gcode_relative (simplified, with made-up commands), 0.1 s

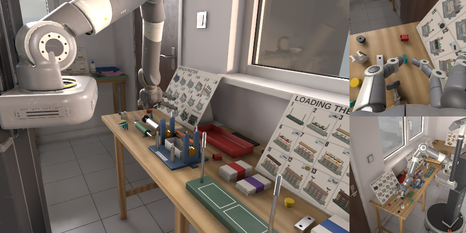R 405 576 75, 12 69 -71, 99 -9 7, 19, tips 0 -23 176, 30 123 158, 0 20 178, -30 125 157. Base. Camera 236 -723 463, 21 92 -32, 98 -22 2

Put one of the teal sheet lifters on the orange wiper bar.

G91 G1 X-0.5 Y3.5 Z1.9 A-0.5 B-0.5 C0.0 S19.9
